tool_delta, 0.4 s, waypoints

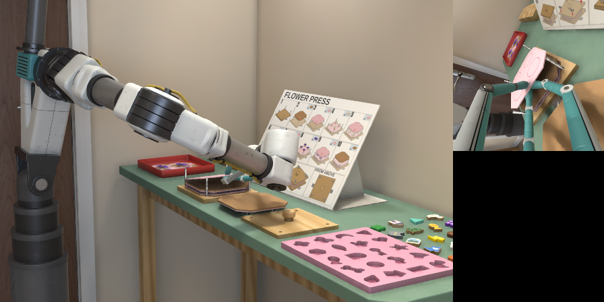R 7 453 1965, -43 42 80, 20 91 -37, 0, tips 0 -6 199, 5 4 199, -4 4 199. Base. Camera 518, 0 19 98, 100 0 0

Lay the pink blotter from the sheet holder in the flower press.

R500517505500500500503t500509497i489492495m510492495 B500501500
